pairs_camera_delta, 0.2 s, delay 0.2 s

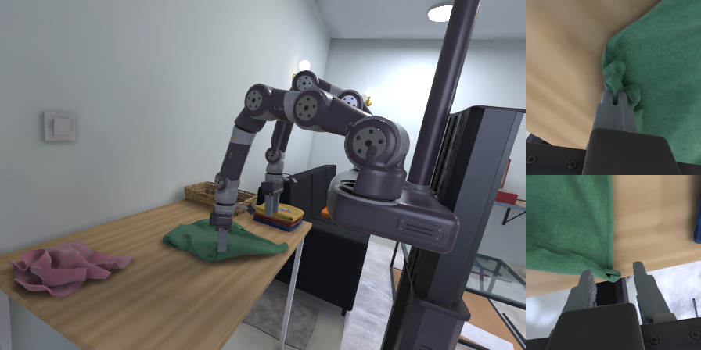R 35 144 1004, -6 99 16, 46 -11 88, 45. L -135 240 839, -10 98 15, -12 -16 98, 4. Base. Camera 463, 14 -97 -19

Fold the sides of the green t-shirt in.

R: position x=-40 y=-61 z=+11 rotation rx=+2.2 ry=-6.3 rz=+2.6 | L: position x=+0 y=+0 z=+0 rotation rx=-0.1 ry=+0.0 rz=+0.0 grip=+1 | base forward=+0 left=+0 turn_left=+0.0
